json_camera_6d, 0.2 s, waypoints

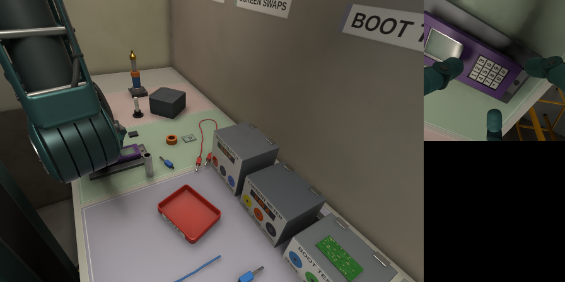R -308 27 604, -4 78 62, -87 28 -41, 71, tips 0 -44 152, 38 22 152, -38 22 152. Base. Camera 468, 7 -79 -61
{"arm": {"position": [-0.308, 0.027, 0.604], "rotation": [0.494, 0.561, -0.664, -0.868, 0.279, -0.410], "gripper": 0.071, "thumb": [0.000, -0.044, 0.152], "index": [0.038, 0.022, 0.152], "middle": [-0.038, 0.022, 0.152]}, "base": [0.000, 0.000, 0.000]}

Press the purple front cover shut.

{"arm": {"position": [-0.312, 0.035, 0.608], "rotation": [0.493, 0.558, -0.667, -0.868, 0.272, -0.415], "gripper": 0.072, "thumb": [0.000, -0.044, 0.152], "index": [0.038, 0.022, 0.152], "middle": [-0.038, 0.022, 0.152]}, "base": [0.000, 0.000, 0.000]}
